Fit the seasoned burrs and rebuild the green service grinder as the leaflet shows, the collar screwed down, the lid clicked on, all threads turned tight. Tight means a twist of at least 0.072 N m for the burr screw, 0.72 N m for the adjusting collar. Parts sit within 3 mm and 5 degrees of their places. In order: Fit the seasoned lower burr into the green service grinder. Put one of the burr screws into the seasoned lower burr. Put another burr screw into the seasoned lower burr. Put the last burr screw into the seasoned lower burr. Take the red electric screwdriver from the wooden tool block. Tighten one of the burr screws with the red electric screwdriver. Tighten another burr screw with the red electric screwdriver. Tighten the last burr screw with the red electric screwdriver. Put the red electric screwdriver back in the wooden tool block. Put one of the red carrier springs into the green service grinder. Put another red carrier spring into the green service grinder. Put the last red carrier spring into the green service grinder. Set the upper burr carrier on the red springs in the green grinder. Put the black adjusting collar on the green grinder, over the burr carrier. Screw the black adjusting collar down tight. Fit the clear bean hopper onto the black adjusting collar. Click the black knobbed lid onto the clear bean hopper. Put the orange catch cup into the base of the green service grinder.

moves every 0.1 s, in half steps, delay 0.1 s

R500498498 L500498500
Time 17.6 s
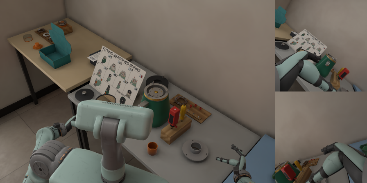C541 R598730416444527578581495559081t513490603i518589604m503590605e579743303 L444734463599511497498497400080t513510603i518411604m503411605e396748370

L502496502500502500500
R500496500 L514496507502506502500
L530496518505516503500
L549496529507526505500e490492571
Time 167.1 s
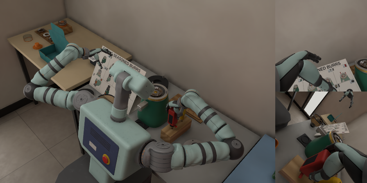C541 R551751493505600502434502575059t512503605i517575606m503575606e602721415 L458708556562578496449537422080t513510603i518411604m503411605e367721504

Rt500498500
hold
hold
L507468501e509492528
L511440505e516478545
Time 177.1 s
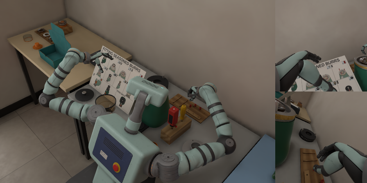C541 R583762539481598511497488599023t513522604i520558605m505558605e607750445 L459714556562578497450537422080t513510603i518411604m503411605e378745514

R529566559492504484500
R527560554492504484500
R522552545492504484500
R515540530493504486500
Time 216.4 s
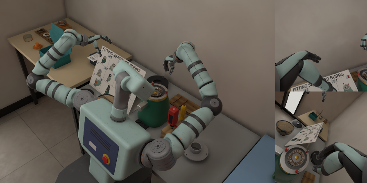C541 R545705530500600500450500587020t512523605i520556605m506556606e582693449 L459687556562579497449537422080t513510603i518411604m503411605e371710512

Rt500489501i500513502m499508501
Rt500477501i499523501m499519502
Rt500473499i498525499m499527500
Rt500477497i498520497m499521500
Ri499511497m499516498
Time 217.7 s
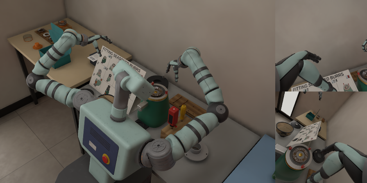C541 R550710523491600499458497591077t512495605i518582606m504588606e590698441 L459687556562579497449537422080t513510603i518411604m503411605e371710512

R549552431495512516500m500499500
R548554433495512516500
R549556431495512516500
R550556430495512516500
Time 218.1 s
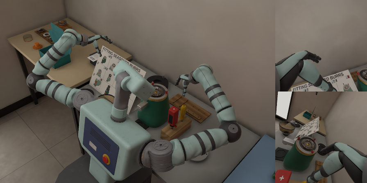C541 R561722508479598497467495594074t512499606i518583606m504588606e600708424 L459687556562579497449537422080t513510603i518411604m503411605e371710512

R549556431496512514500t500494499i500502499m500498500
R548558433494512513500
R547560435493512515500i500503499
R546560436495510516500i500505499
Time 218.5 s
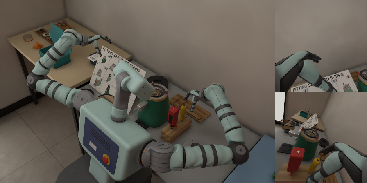C541 R571735493468595497477495597076t512495605i518582606m504586605e603717404 L459687555562579497449537422080t513510603i518411604m503411605e371710512

R546562436496510514500
R546562436496512514500i500502499
R543564437495512516500i500499500
R541568440493514515500
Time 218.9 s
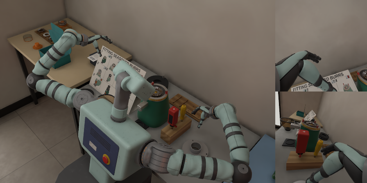C541 R582751478456590498488496599080t512494604i518586605m504586606e600725382 L459687555562579497449537422080t513510603i518411604m503411605e371710512

R539570444494514513500
R531568453496512514500
R522562464497510512500
R515550476497508510500
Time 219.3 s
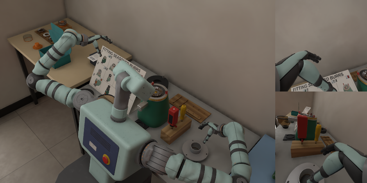C541 R589764468447585500497498600079t512493604i518585605m504586606e598728374 L459687555562579497449537422080t513510603i518411604m503411605e371710512

R507538488497504505500
R503520495499502502500
hold
hold
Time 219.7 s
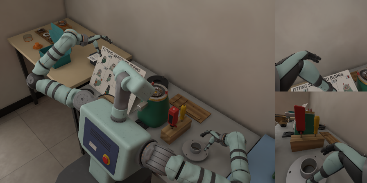C541 R591774465442582501501499600079t512493604i518585605m504586606e596732372 L459687555562579497449537422080t513510603i518411604m503411605e371710512

hold
R498498499
hold
R497498501
hold
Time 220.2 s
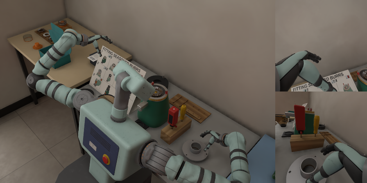C541 R591774465443582501501500600079t512493604i518585605m504586606e596732372 L459687555562579497449537422080t513510603i518411604m503411605e371710512

hold
hold
R486516503
R475534506
R472536504
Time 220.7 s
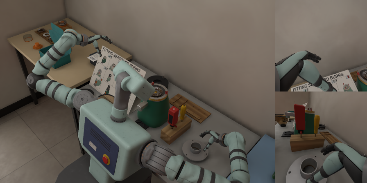C541 R590775465443582501501500600079t512493604i518585605m504586606e596733372 L459687555562579497449537422080t513510603i518411604m503411605e371710512

R474532501498500499500
R477528500
R479524499
R487514499
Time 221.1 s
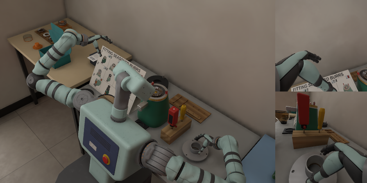C541 R584784466443582500501500600079t512493604i518585605m504586606e595738372 L459687555562579497449537422080t513510603i518411604m503411605e371710512

hold
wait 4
R501496498
hold
hold
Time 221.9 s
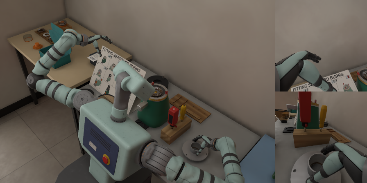C541 R583785466443582500501500600079t512493604i518585605m504586606e595739372 L459687555562579497449537422080t513510603i518411604m503411605e371710512

hold
Rt500505500i500494500m500496500
hold
Rt500504500m500496500
Rt500504500i500495500m500495500
Rt500504500i500495500
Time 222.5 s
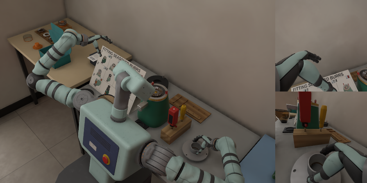C541 R583785466443582500501500600069t513498605i518579605m504581605e595739372 L459687555562579497449537422080t513510603i518411604m503411605e371710512

Rt500504500i500495500m500495500
Rt500504500i500495500m500495500
Rt500504500i500495500m500495500
Rt500504500i501500500m500495500
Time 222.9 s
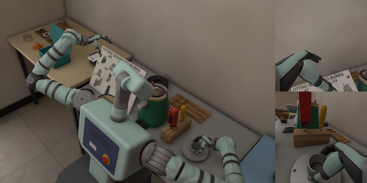C541 R583785466443582500501500600057t513504605i518573605m504574606e595739372 L459687555562579497449537422080t513510603i518411604m503411605e371710512

Rt500499500i500501500m500495500
Rt500505500i500496500m500498499
Rt501519499i499487499m500495499
Rt502531495i499479497m500490498
Rt502534494i499478497m500489498
Rt503534493i499477497m500487498
hold
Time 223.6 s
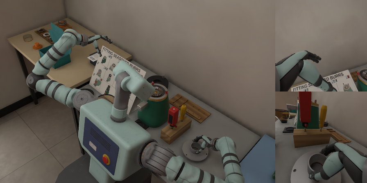C541 R583785466443582500501500600053t512506605i518572605m503573605e595739372 L459687555562579497449537422080t513510603i518411604m503411605e371710512

hold
R499480497
R499458497
R499436502
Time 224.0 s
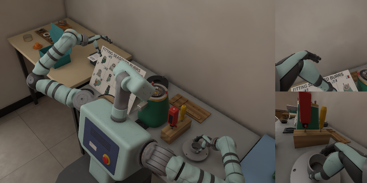C541 R583781466443582500501500600053t512506605i517571605m503572605e595736372 L459687555562579497449537422080t513510603i518411604m503411605e371710512

R502418504
R504404512500498500500
R506398520
R507400530501496503500
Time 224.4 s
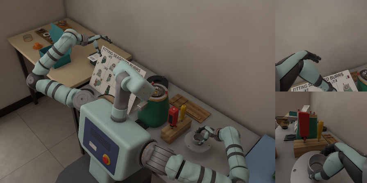C541 R584765468443582500500500600053t512506605i517571605m503572605e597730373 L459687555562579497449537422080t513510603i518411604m503411605e371710512

R507402539
R503408549500496500500
R496414556501496498500
R487420564500496500500
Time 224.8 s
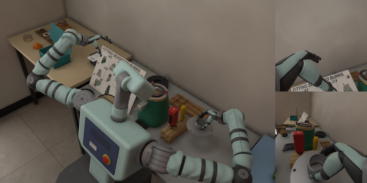C541 R585743480443582498497501600053t512506605i517571605m503572605e602723386 L459687555562579497449537422080t513510603i518411604m503411605e371710512

R477426568502496501500
R468436572503494499500e508476584
R457444575t502534492i500477496
R448452574500496500500
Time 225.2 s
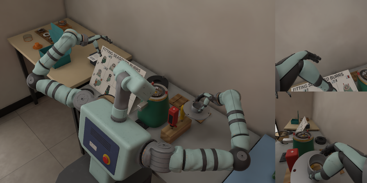C541 R579730496443582495493501600053t512506605i517571605m503572605e603717405 L459687555562579497449537422080t513510603i518411604m503411605e371711512

R442460572500496500500
R434468570503496499500
R429474567503496499500
R425480562502496501500
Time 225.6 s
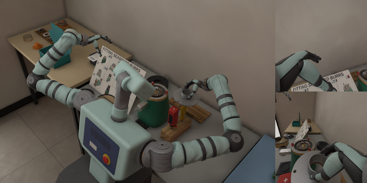C541 R567724510443582493489501599053t510506604i518571605m503572605e602714419 L459687556562579497449537422080t513510603i518411604m503411605e371710512

R422484560502496501500
R418488558t505534493m501487498
R417492552503498499500
R414496549502496501500
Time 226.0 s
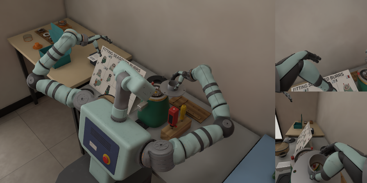C541 R549721524443582491486501599053t510506604i518571605m503572605e596711436 L459687556562579497449537422080t513510603i518411604m503411605e371710512

R418502546502496501500
R429510536502496501500
R446518523502496501500
R470526510t506534493
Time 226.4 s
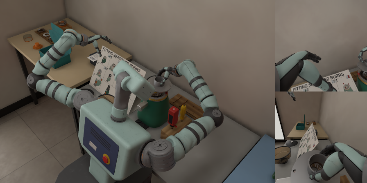C541 R532724534444582489483501598053t511506604i518571605m503572605e587710449 L459687556562579497449537422080t513510603i518411604m503411605e371710512

R493530500
R500518496
hold
hold
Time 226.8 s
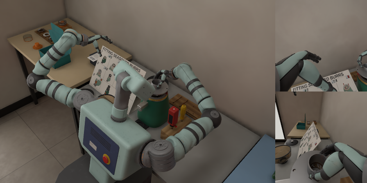C541 R530729535443582489482501598053t513506605i518571605m503572605e586714451 L459687556562579497449537422080t513510603i518411604m503411605e371710512

hold
hold
hold
R503494495
hold
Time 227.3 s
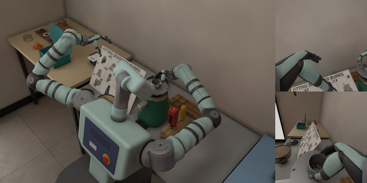C541 R530729535443582489482501598053t513506605i518571605m503572605e586714451 L459687556562579497449537422080t513510603i518411604m503411605e371710512

hold
hold
R499498495502500497500
R496504495502500492500
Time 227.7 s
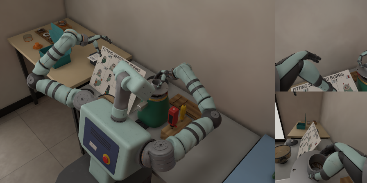C541 R530729535444582490482500598053t513506605i518571605m503572605e586714450 L459687556562579497449537422080t513510603i518411604m503411605e371710512

R496506495502500492500
R496502495503498495500
R500502496502498497500
R500502496
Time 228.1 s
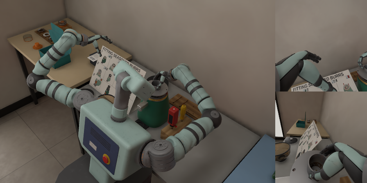C541 R529731534448585491482500598053t513506605i518571605m503572605e586714450 L459687556562579497449537422080t513510603i518411604m503411605e371710512

R500502496
R499502497
hold
R500496496
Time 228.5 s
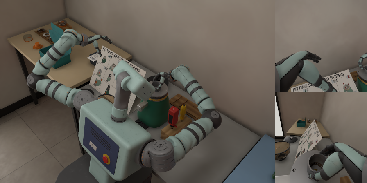C541 R529733534448585491481500598053t513506605i518571605m503572605e586715450 L459687556562579497449537422080t513510603i518411604m503411605e371710512

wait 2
R500498496t502527496i498483498m501491499
Rt500509500i499494500m500497500
Rt500499500i500501500m500501500
Rt500499500m500501500
Rt500498500i500501500m500501500
Rt500498500i500502500m500502500
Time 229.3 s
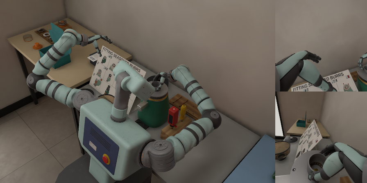C541 R530733534448585491481500598058t513503605i518574605m503574606e586715450 L459687556562579497449537422080t513510603i518411604m503411605e371710512

Rt500494500i500505500m500505500
Rt500491500i500511500m500511500
Ri500509500m500508500
Rt500497500i500503500m500504500
hold
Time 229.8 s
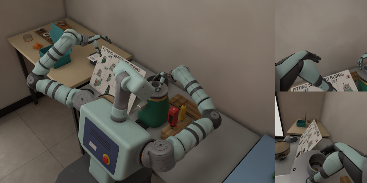C541 R530733534448585491481500598077t513494605i518584606m503584606e586715450 L459687556562579497449537422080t513510603i518411604m503411605e371710512

Rt500501500
Rt500501500
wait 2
R505472499
R513446501
R517434499500502500500
R519432493501506498500
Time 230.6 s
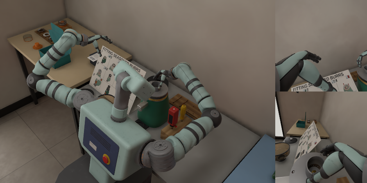C541 R531728535448585490481500598075t513495605i518583606m503584606e586712451 L459687556562579497449537422080t513510603i518411604m503411605e371710512

R528432470505516499500e520452463
R537434443509526496500e540452431
R547442423509530496500e546462413
R553452413508528498500e543470402
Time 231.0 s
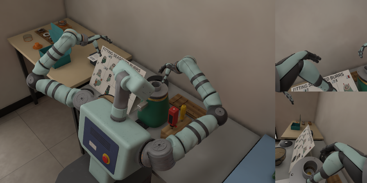C541 R538712527450586502496495600075t513495605i518583606m503584606e593700437 L459687556562579497449537422080t513510603i518411604m503411605e371710512

R556456412508526498500
R555460409507524497500
R555464409507524497500
R558464409507524497500
